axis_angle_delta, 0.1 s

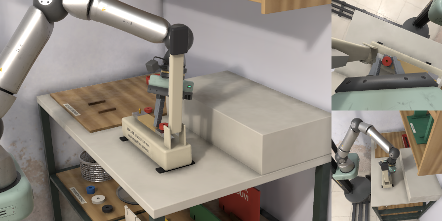R 464 -241 101, -31 -15 -94, -47 89 1, 34. Base. Camera -122 -1436 645, 41 84 -36, 89 -46 -4

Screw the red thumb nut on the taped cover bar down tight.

position: 0.1 0.1 0.0; rotation: -0.02 -0.02 1.00 21.5; gripper: 4.1
base: 0.0 0.0 0.0
